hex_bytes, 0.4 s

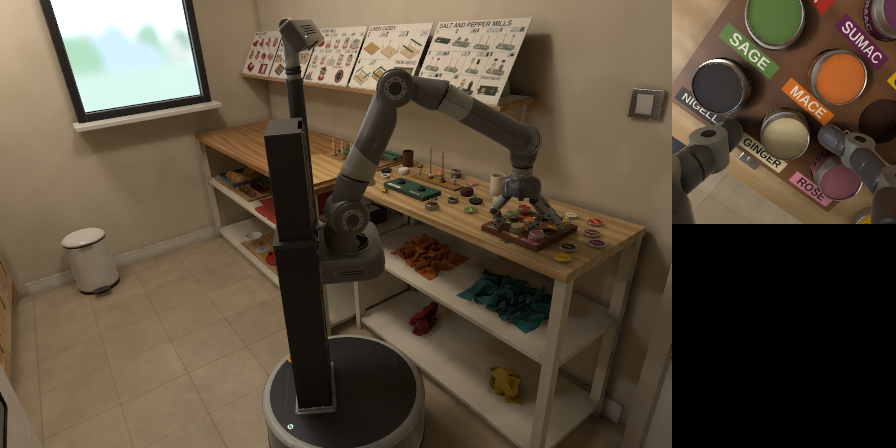R 522 630 1263, 6 99 12, 95 -2 -32, 65, tips 0 -48 175, 30 120 161, 0 40 178, -30 123 158. Base. Camera 675, -3 42 91, 100 8 0

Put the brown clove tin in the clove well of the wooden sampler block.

8447FC6EE80080080099880084980380080A805800800800800800800800800800
